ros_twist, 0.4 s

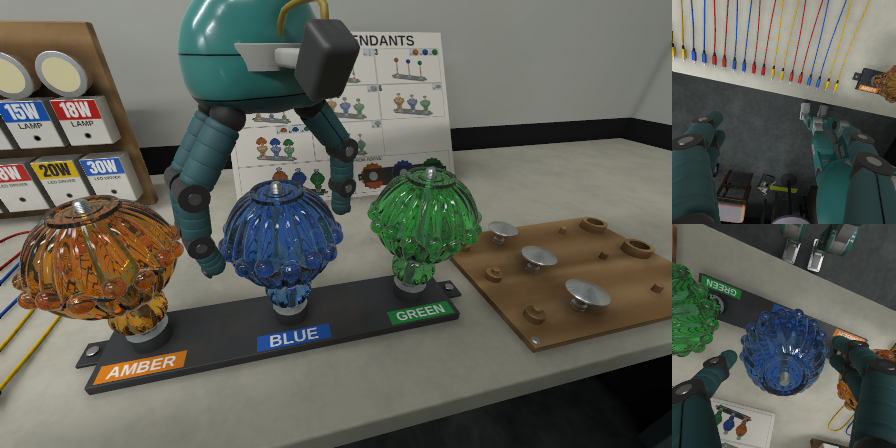R 393 -45 122, 2 0 -100, -33 94 0, 104, tips 0 -61 146, 12 60 147, -12 59 147. L 335 372 292, 0 0 -100, 7 -100 0, 126, tips 0 75 145, 12 -74 147, -12 -74 147. Base. Head -18 32. Camera 193 -27 243, 80 -26 -53, -31 -95 0

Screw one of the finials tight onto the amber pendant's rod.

right_twist: {linear: {x: 0.013, y: -0.084, z: 0.146}, angular: {x: 0.01, y: 0.02, z: -0.04}}
right_gripper: {position: 0.078}
right_thumb: {thumb_x: 0.000, thumb_y: 0.035, thumb_z: 0.000}
right_index: {index_x: 0.000, index_y: -0.037, index_z: 0.000}
right_middle: {middle_x: 0.000, middle_y: -0.035, middle_z: 0.000}
left_twist: {linear: {x: 0.000, y: 0.000, z: 0.000}, angular: {x: 0.00, y: 0.00, z: 0.00}}
left_gripper: {position: 0.126}
left_thumb: {thumb_x: 0.000, thumb_y: 0.000, thumb_z: 0.000}
left_index: {index_x: 0.000, index_y: 0.000, index_z: 0.000}
left_middle: {middle_x: 0.000, middle_y: 0.000, middle_z: 0.000}
cmd_vel: {linear: {x: 0.000, y: 0.000}, angular: {z: 0.000}}
head: {pan: 0.00, tilt: 0.00}
